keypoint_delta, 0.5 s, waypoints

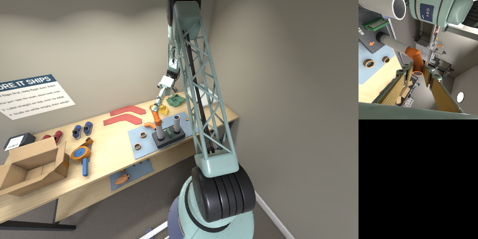R -161 539 605, -34 36 -87, 13 -89 -43, 36. Base. Camera 856, 0 73 69, 100 0 0

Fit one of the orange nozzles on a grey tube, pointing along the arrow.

R500513501501492495499509503
